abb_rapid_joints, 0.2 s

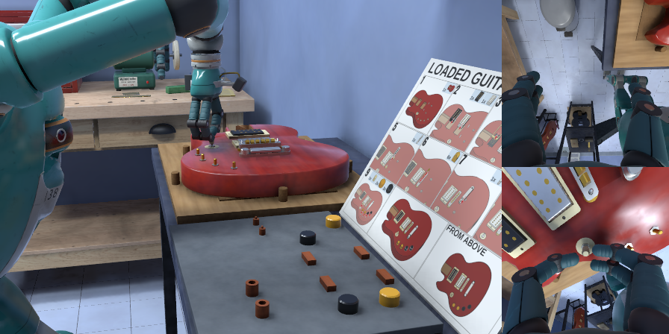R joints 137 27 -89 88 -69 81 22, 435 100 920, 1 -2 -100, -43 -90 2, 15, tips 0 -17 130, 12 17 131, -12 14 130. L joints 113 121 -63 121 -63 103 -59, 340 417 1026, 1 0 -100, 0 -100 0, 126, tips 0 75 145, 12 -74 147, -12 -74 147. Torso joints 378. Base. Camera 366 -1059 1209, 13 95 -29, 99 -13 0
T_ROB_R: MoveAbsJ [136.7,27.0,-88.7,87.7,-69.4,81.3,22.1], vmax, fine, tool0;
T_ROB_R: g_MoveTo 15.5;
T_ROB_R: Set_thumb [0.0,-17.2,130.0];
T_ROB_R: Set_index [11.5,17.0,131.1];
T_ROB_R: Set_middle [-11.5,13.8,129.9];
T_ROB_L: MoveAbsJ [112.6,121.3,-62.5,120.6,-62.6,102.6,-59.2], vmax, fine, tool0;
T_ROB_L: g_MoveTo 126.1;
T_ROB_L: Set_thumb [0.0,75.1,145.4];
T_ROB_L: Set_index [11.5,-74.1,146.5];
T_ROB_L: Set_middle [-11.5,-74.1,146.5];
Set_torso [378.0];
Set_base [0.0,0.0,0.0];

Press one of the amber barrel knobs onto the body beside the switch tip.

T_ROB_R: g_MoveTo 17.1;
T_ROB_R: Set_thumb [0.0,-17.8,130.0];
T_ROB_R: Set_index [11.5,16.7,130.7];
T_ROB_R: Set_middle [-11.5,15.4,130.1];
